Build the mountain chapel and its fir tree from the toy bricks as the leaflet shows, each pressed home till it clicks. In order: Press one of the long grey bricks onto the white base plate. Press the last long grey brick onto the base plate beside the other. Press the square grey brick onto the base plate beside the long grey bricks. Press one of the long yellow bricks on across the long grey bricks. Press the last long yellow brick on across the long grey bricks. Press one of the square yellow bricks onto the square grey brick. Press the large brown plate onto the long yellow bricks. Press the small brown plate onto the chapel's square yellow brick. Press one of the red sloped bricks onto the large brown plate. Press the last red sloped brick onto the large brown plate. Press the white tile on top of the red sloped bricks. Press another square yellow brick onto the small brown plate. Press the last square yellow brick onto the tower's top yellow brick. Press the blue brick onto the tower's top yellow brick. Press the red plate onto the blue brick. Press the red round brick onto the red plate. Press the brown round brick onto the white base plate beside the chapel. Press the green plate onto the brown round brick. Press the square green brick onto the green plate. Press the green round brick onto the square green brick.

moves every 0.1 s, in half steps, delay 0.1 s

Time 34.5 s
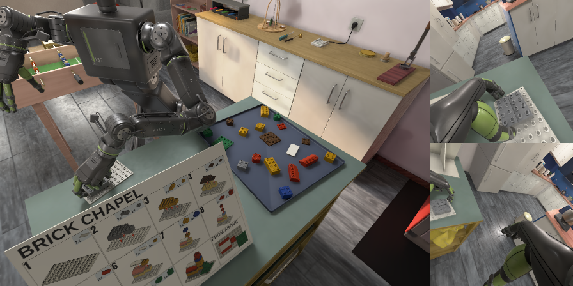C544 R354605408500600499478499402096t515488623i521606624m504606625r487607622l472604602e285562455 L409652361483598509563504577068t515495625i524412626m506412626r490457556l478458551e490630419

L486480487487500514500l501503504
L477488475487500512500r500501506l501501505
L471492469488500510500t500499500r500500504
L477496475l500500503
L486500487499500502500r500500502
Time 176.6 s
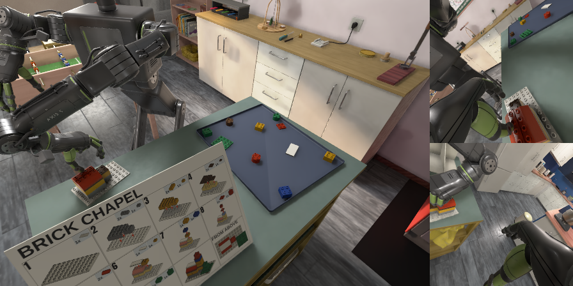C544 R353605408500600499478499402096t515488623i521606624m504606625r487607622l472604602e285561455 L405639372506599508442510419051t515486624i524420626m506420625r490459566l479461560e439571394

L503532503
L505538503t499502500
L505534503t499503501
L505534503
Lt499505502
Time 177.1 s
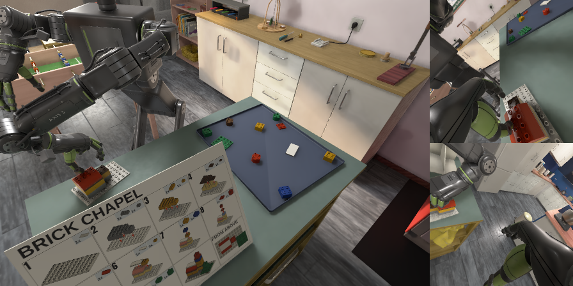C544 R353605408500600499478499402096t515488623i521606624m504606625r487607622l472604602e285561455 L405641371505600505442507419049t516484623i524420626m506420625r490459566l479461560e440573394

Lt499506502
L507530504t499507502
L507514504t499508501
L507496504t499509501
L505480505
L504466505
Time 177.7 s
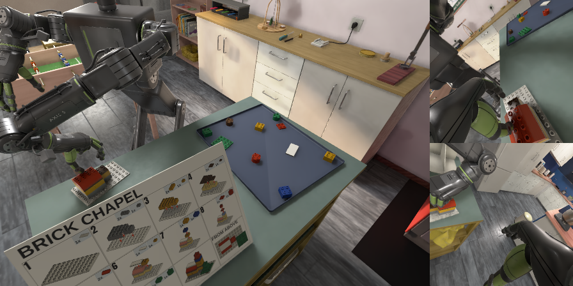C544 R354605408500600499478499402096t515488623i521606624m504606625r487607622l472604602e285561455 L405640372505600506442508419053t514487625i524420626m506420625r490459566l479461560e440573394

L502472506t501498500
L502488506t501496499
hold
Lt500497500
Lt500499500
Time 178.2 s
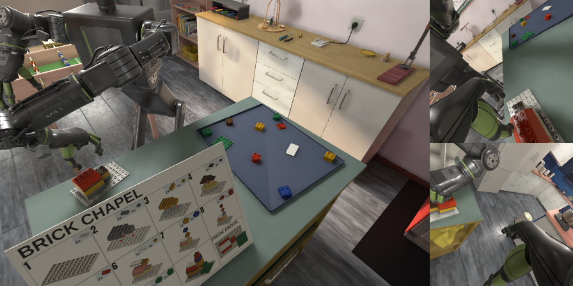C544 R353605408500600499478499402096t515488623i521606624m504606625r487607622l472604602e285561455 L405636372506599508442510419053t515488624i524420626m506420625r490459566l479461560e441571394

hold
Li499499500
Lt500506501i498492501m499510497
Lt500515501i495483500m499529479
Lt500522499i494481499m500535460
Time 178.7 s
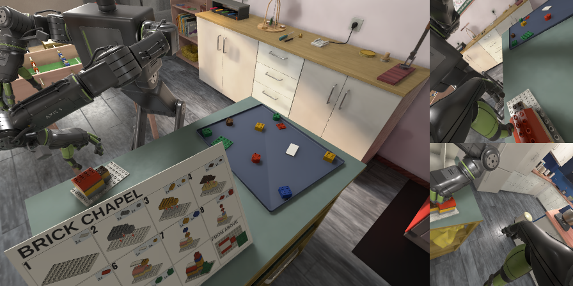C544 R353605408500600499478499402096t515488623i521606624m504606625r487607622l472604602e285561455 L405636372506599508442510419055t515490625i523415627m506425623r490459566l479461560e440572394

Lt500519498i494483497m501523460
Lt500512498m501509473
Li497495499m501502486
hold
Lm500500496
